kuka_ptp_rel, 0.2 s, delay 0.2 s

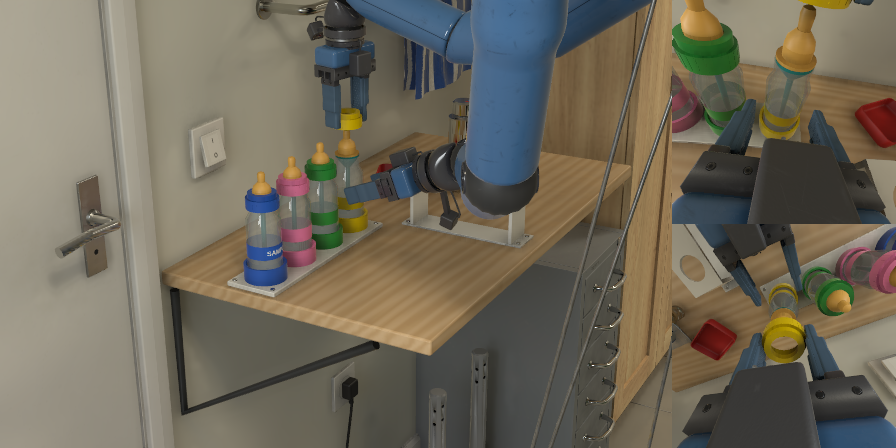R joints -16 47 62 0 -109 -166, 658 -46 204, 0 0 -100, -4 100 0, 50. L joints -43 19 63 -69 -55 84, 620 -54 85, 90 19 -38, 21 -98 0, 68. Torso joints 800. Base. Camera -681 1159 731, 70 -61 -37, -67 -75 -2

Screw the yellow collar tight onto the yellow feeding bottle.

R: PTP_REL {A1 0.03, A2 -0.24, A3 -1.10, A4 0.00, A5 1.32, A6 -0.03}
R: GRIP(45.9)
L: PTP_REL {A1 0.82, A2 1.17, A3 -2.39, A4 -0.73, A5 1.20, A6 1.04}
